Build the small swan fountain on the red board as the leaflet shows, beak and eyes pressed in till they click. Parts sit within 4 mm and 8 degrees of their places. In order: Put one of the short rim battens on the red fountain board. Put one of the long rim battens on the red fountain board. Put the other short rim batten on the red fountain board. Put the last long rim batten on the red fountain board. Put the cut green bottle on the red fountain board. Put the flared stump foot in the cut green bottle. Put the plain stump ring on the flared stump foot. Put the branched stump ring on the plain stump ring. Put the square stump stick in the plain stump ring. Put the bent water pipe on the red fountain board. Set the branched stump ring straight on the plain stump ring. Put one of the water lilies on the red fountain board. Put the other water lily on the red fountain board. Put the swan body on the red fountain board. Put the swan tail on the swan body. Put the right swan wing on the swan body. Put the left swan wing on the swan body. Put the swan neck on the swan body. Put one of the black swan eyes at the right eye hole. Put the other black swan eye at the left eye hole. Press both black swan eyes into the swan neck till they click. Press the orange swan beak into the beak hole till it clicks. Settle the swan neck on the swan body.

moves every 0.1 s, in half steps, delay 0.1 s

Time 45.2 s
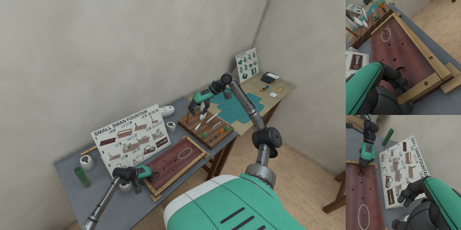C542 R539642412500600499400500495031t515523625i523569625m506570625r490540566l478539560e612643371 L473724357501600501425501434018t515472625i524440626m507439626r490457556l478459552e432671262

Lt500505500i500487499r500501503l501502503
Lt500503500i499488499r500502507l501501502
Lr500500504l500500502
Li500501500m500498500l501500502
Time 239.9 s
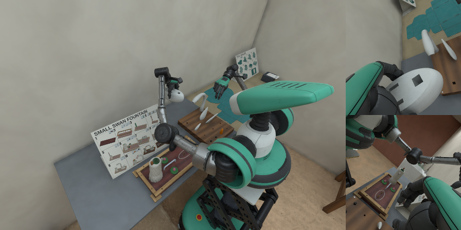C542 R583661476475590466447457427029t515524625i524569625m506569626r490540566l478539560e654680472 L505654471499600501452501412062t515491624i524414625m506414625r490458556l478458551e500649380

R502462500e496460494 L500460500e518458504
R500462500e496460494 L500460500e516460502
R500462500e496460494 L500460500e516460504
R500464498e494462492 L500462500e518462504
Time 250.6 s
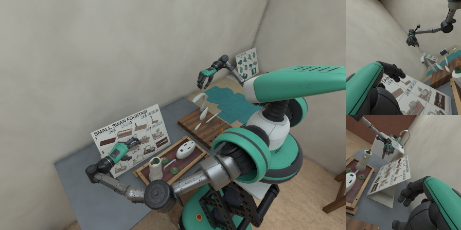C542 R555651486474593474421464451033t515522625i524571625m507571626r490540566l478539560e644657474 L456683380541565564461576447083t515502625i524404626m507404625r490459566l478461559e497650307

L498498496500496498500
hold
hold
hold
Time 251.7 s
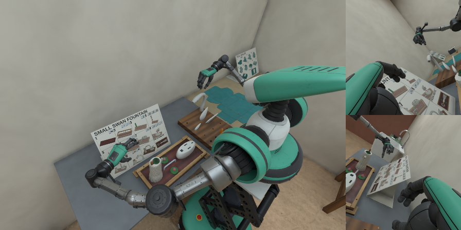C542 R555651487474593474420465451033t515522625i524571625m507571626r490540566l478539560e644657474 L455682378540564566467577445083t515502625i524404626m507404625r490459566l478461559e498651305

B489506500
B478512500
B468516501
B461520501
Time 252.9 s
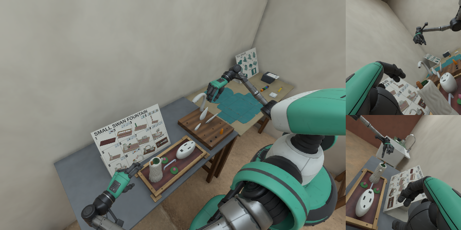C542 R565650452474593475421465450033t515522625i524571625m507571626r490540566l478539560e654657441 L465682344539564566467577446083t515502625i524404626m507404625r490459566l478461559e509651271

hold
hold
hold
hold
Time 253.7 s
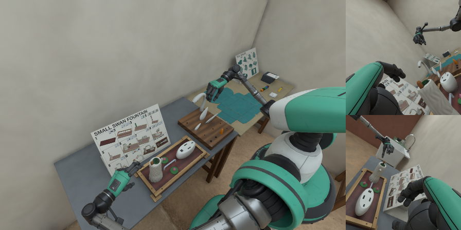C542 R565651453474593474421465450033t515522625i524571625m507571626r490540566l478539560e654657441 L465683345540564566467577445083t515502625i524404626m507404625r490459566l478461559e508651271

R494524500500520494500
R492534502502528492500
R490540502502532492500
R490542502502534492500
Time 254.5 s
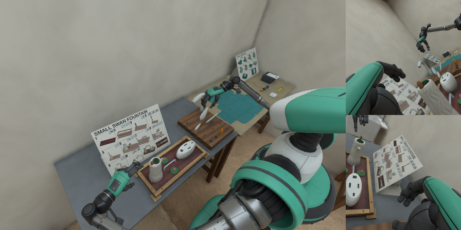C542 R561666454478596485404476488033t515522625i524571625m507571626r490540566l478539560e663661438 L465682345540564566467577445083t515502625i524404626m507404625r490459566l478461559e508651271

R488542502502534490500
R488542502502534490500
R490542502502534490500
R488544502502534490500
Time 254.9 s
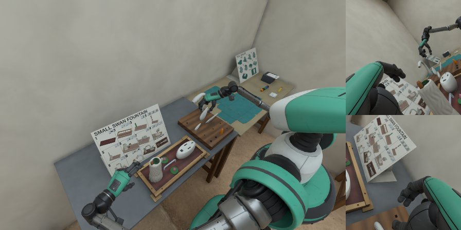C542 R559676455483598491402484513033t515522625i524571625m507571626r490540566l478539560e666663436 L465682345540564566467577445083t515502625i524404626m507404625r490459566l478461559e508651271

R488542502502534492500
R488542502502534492500
R488544502502534490500
R488544502500534490500
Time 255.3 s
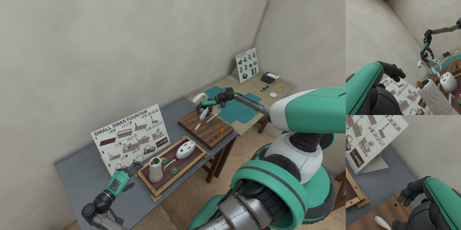C542 R556686456488599496408490538033t515522625i524571625m507571626r490540566l478539560e664666434 L465682345540564566467577445083t515502625i524404626m507404625r490459566l478461559e508651271

R488542504502534490500
R488542504502534490500
R488542502502534490500
R488544502502534490500
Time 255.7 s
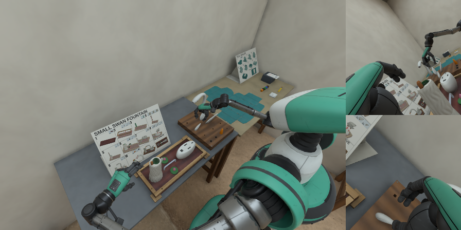C542 R554695457495600498420497560033t515522625i524571625m507571626r490540566l478539560e659670432 L465682345540564566467577445083t515502625i524404626m507404625r490459566l478461559e508651271

R488548504502532490500
R492552502502520494500
R498554500502508498500
R502534500
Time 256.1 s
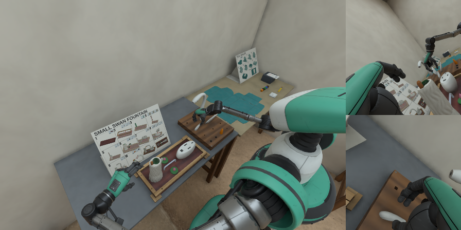C542 R552706458500600500433500574033t515522625i524571625m507571626r490540566l478539560e652675429 L465683345540564566467577445083t515502625i524404626m507404625r490459566l478461559e508651271

R502512500500500500500
R500500500
hold
hold
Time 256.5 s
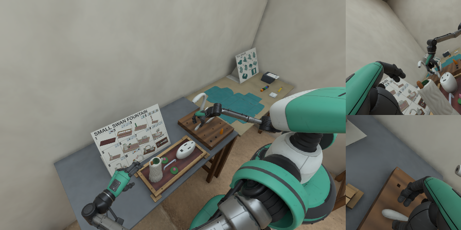C542 R552709458500600500433501575033t515522625i524571625m507571626r490540566l478539560e652676428 L465682345540564566467577445083t515502625i524404626m507404625r490459566l478461559e508651271

hold
R500516500498500500500
R500534502496500500500
R500540500
R500536500
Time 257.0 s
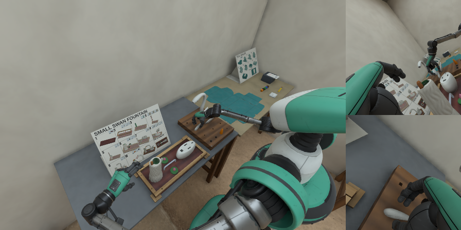C542 R552713458501600498433502575033t515522625i524571625m507571626r490540566l478539560e652677427 L465682345540564566467577445083t515502625i524404626m507404625r490459566l478461559e508651271

R500522500
R500506500
hold
hold
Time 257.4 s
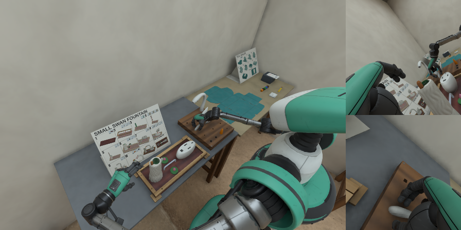C542 R552718458501600498433502575033t515522625i524571625m507571626r490540566l478539560e653678426 L465682345540564566467577445083t515502625i524404626m507404625r490459566l478461559e508651271

Rt500504500i500497500m500496500
Rt500506500i500495500m500494500
Rt500506500i500495500
Rt500506500i500495500m500494500
Rt500505500i500495500m500494500
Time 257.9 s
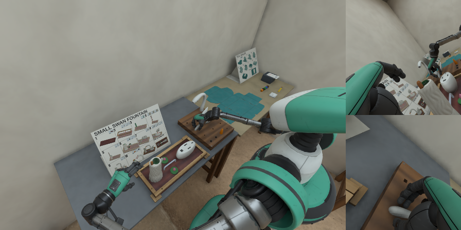C542 R552718458500600498433502575024t515527625i524567625m507566626r490540566l478539560e653678426 L465682345540564566467577445083t515502625i524404626m507404625r490459566l478461559e508651271

Rt500505500i500495500m500494500
Rt500505500i500494500m500494500
Rt500501500i500494500m500499500
Ri500494500m499499499
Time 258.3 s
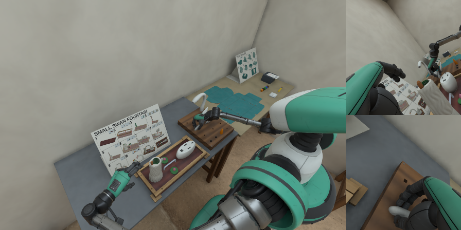C542 R552718458500600498433502575014t515532625i524561626m507560626r490540566l478539560e653678426 L465682345540564566467577445083t515502625i524404626m507404625r490459566l478461559e508651271

Rt500506498i499498499m499496498
Rt501512496i499497498m499493497r500501498l501501498
Rt501513497r500500497
Ri499496498l501501497
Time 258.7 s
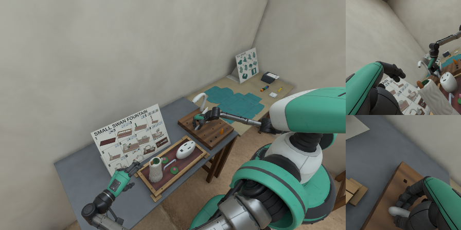C542 R552718458500600498433502575012t515532625i524559626m506559626r490540566l478539560e653678426 L465683345540564566467577445083t515502625i524404626m507404625r490459566l478461559e508651271

R500498500t501511497r500500497l501500497
R500492500r500500497
R500474500r500500497l500500498
R500454498t500510497r500500497l500500498e498486514
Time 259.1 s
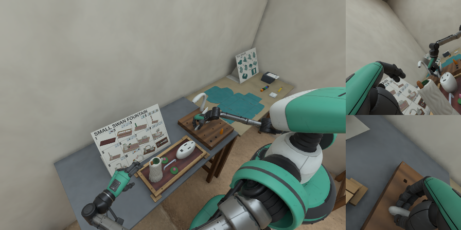C542 R552717458500600498433502575011t515533625i524559625m506559626r490540562l479540556e653678426 L465682345540564566467577445083t515502625i524404626m507404625r490459566l478461559e508651271

R495442480
R489442456r500501497l500501498
R480450429
R474460409t500512496i499495499m500493497l500501498
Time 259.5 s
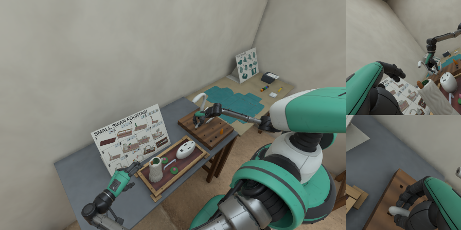C542 R551706453500600498433501575011t515533625i523559625m506559626r490540559l479540554e651676428 L465682345540564566467577445083t515502625i524404626m507404625r490459566l478461559e508651271

R471466403502500500500t500513496m500492497r500501498l500501498
R471466403t500514496
R473468403i499495498r499501499
R476476409502500498500r499502499
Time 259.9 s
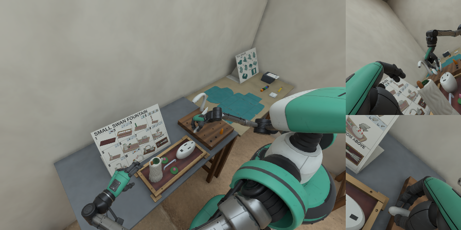C542 R545698433500600499434500575011t515533625i523559625m506559626r490541556l478541551e642679424 L465683345540564566467577445083t515502625i524404626m507404625r490459566l478461559e508651271

R484508438e472506485
R491536470
R498532492t500512496i500496499
Rt499510497i500497499m500493497
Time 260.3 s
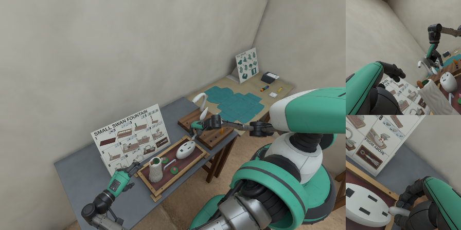C542 R541699419501600501434500575010t515534625i523558625m506559626r490543556l478542551e635680420 L465683344540564566467577445083t515502625i524404626m507404625r490459566l478461559e508651271

hold
hold
Rl501499501
Rm499494498
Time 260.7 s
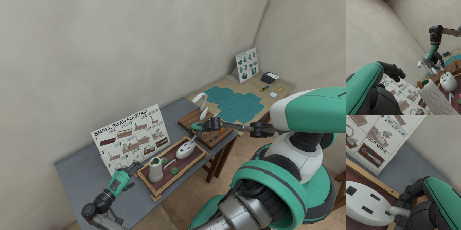C542 R541701419501600500434500575011t515533625i524558625m507560626r490543556l478542551e636681420 L465682345540564566467577445083t515502625i524404626m507404625r490459566l478461559e508651271

Rt500510497
Rl501499501
hold
Rl501499501
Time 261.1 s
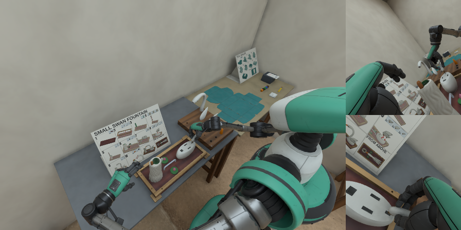C542 R541701419501600500434500575011t515533625i524558625m506560626r490543556l479541552e636681420 L465682345540564566467577445083t515502625i524404626m507404625r490459566l478461559e508651271

hold
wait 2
R500500500498494502500
R500500500498490504500
R500500500498490506500
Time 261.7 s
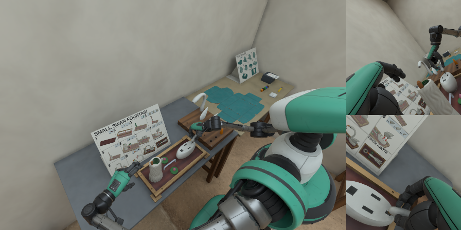C542 R541701419500600499431500573011t515533625i524558625m506560627r490543556l479540552e636681420 L465683345540564566467577445083t515502625i524404626m507404625r490459566l478461559e508651271

R500500500496490506500
R502502500496490504500
R500504502498494504500
hold
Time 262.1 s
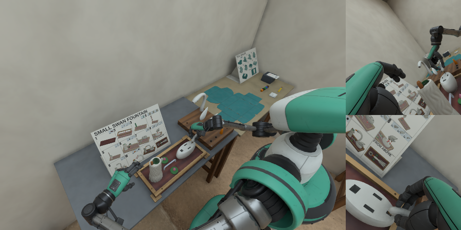C542 R541701419496600497426499568011t515533625i524558625m506560627r490543556l479540552e640681421 L465682345540564566467577445083t515502625i524404626m507404625r490459566l478461559e508651271

R500502500
R502500500500498500500
hold
R500500500
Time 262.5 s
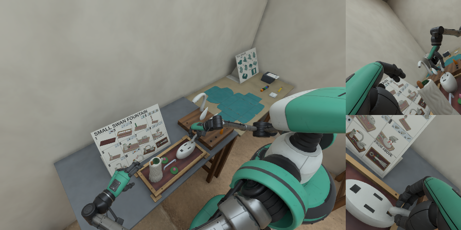C542 R541702419496600497426499567011t515533625i524558625m506560627r490543556l479540552e641681421 L465682345540564566467577445083t515502625i524404626m507404625r490459566l478461559e508651271

hold
R502498500500502502500
R502498500500504504500
R502500500500506504500
R502502500500504504500
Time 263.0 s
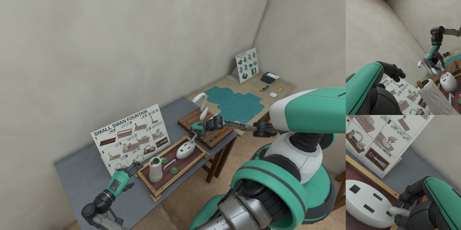C542 R541701419494600497427498568011t515533625i524558625m506560627r490543556l479540552e642681421 L465682345540564566467577445083t515502625i524404626m507404625r490459566l478461559e508651271

R502508500
R502512500
R502514500
R500516500
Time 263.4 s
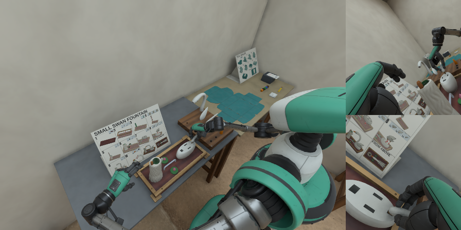C542 R541703419492600497428496569011t515533625i524558625m506560627r490543556l479540552e643682420 L465682345540564566467577445083t515502625i524404626m507404625r490459566l478461559e508651271

R500516500
R500514500
hold
hold
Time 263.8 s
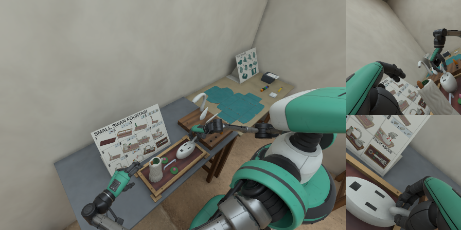C542 R541707419492600497428496569011t515533625i524558625m506560627r490543556l479540552e644683420 L465682345540564566467577445083t515502625i524404626m507404625r490459566l478461559e508651271

hold
Rt500505499i500499500m500497499l500500501
Rt500499500i500499500m500499500l500500501
Ri500501500m500501500l501500500
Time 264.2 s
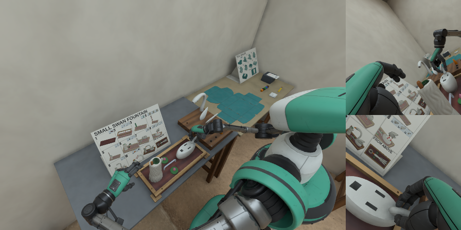C542 R541707419492600497428496569011t515533625i524558625m506560627r490543556l479540552e644683420 L465682345540564566467577445083t515502625i524404626m507404625r490459566l478461559e508651271

Rt500498500i500502500m500502500l501500500
Rt500498500i500503500m500503500
Rt500497500i500503500m500503500
Rt500493500i500509500m500508499r500498504l500500502
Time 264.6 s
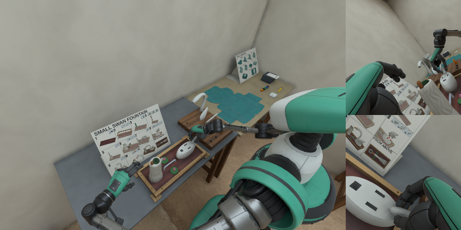C542 R541707419492600497428496569015t515531625i524560625m506562627r490543556l479540552e644683420 L465682345540564566467577445083t515502625i524404626m507404625r490459566l478461559e508651271

Rt500493499i500509500m500508498r500499503l500500503
Rm500506499r500498507l500499503
Rr500500504l500500502
Rt500499500r500500504l501500502
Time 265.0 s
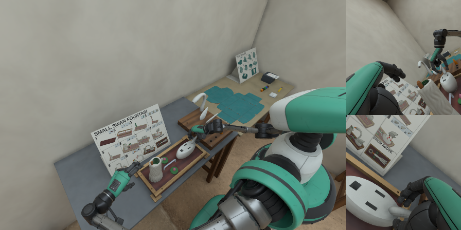C542 R541707419492600497428496569031t515524624i524569625m506570625r490542560l478539555e644683420 L465682345540564566467577445083t515502625i524404626m507404625r490459566l478461559e508651271

Rr500500502
Rr500500502l501500502
Rr500500502l500500502
Rr500500502
Rr500499501l500500502
R502486500r500499501
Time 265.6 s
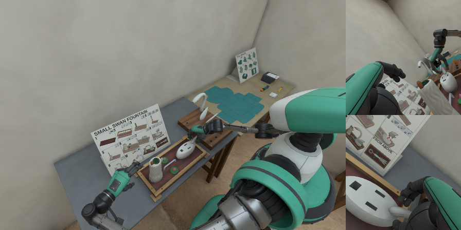C542 R541707419492600497428496569032t515523624i524570625m506571626r490541565l478539559e644683420 L465682345540564566467577445083t515502625i524404626m507404625r490459566l478461559e508651271

R504462500
R506444508
R510442518
R517460540500502498500
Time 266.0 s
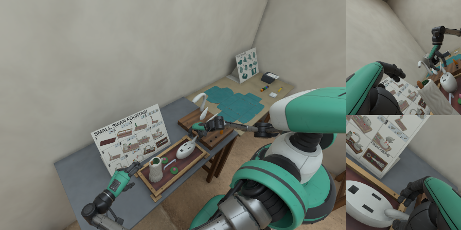C542 R542700419492600497428496569032t515523624i524570625m506571626r490540566l478539560e643681421 L465682345540564566467577445083t515502625i524404626m507404625r490459566l478461559e508651271

R526486571498502496500e525478529
R533506593498502494500
R535510601498504494500
R535510599498504494500
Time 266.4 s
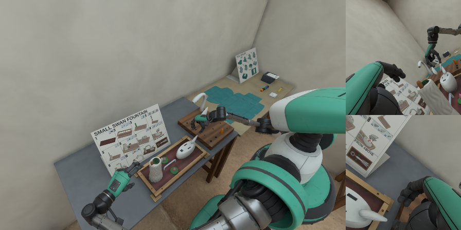C542 R547695433495600497429499570032t515523624i524570625m506571626r490540566l478539560e647677426 L465683345540564566467577445083t515502625i524404626m507404625r490459566l478461559e508651271

R535508597498502494500
R535508599498502496500
R535510599500504496500
R535510599500504494500
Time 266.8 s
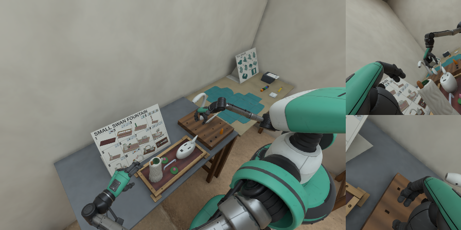C542 R555698455499600494430503571032t515523624i524570625m506571626r490540566l478539560e654673431 L465682344540564566467577445083t515502625i524404626m507404625r490459566l478461559e508651271

R533508599498504494500
R533508597498504496500
R535510597500502496500
R530516585500502496500
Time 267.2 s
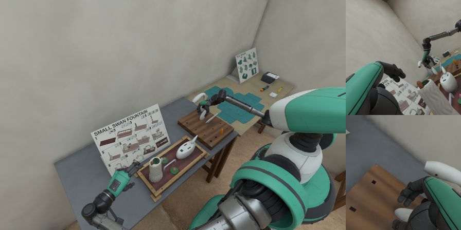C542 R562700476503600492432507573032t515523624i524570625m506571626r490540566l478539560e656669434 L465682345540564566467577445083t515502625i524404626m507404625r490459566l478461559e508651271

R522526559
R511526532502502498500
R504514512
hold
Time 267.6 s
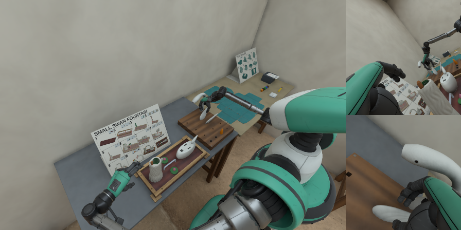C542 R568705490505600492433509574032t515523624i524570625m506571626r490540566l478539560e655667435 L465682345540564566467577445083t515502625i524404626m507404625r490459566l478461559e508651271

R500500498500500500500
hold
hold
R500516502
R502534502498502500500
